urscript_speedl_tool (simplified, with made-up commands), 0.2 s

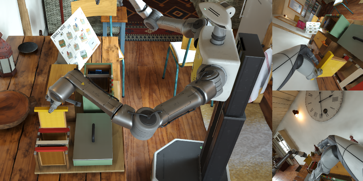R -87 808 1600, 8 37 -93, -97 -17 -15, 104, tips 9 -10 133, 25 112 135, 7 113 135, -11 113 131. L -315 1055 1039, -42 90 -6, 7 -3 -100, 5, tips 16 -36 134, 17 -65 135, 7 -49 68, -11 -46 60. Base. Camera 1379, 4 67 75, 100 -6 0

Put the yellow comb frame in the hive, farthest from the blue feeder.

right: speedl(in_tool([0.000, 0.000, 0.000, 0.00, 0.00, 0.00]), a=5)
right: rq_move(0)
right: set_thumb([0.000, 0.000, 0.000])
right: set_index([0.000, 0.000, 0.000])
right: set_middle([0.000, 0.000, 0.000])
right: set_ring([0.000, 0.000, 0.000])
left: speedl(in_tool([0.073, -0.128, -0.047, 0.00, 0.00, 0.00]), a=5)
left: rq_move(255)
left: set_thumb([0.000, 0.000, 0.000])
left: set_index([0.000, 0.000, 0.000])
left: set_middle([0.000, 0.000, 0.000])
left: set_ring([0.000, 0.000, 0.000])
set_base([0.000, 0.000, 0.00])
